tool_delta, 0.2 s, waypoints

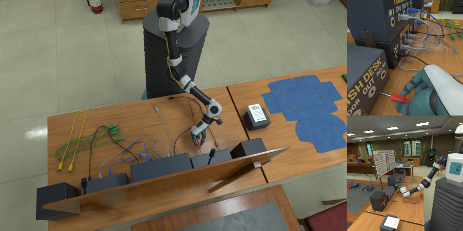R 244 1177 415, 15 79 -60, -97 0 -25, 2, tips 17 35 124, 16 58 126, 7 45 63, -10 43 56, -22 42 51. Base. Camera 1231, 7 89 45, 100 -8 0

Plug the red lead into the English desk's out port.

R501500501500500500498t501511496i502489496m500500500r500500500l501499501 B500500500
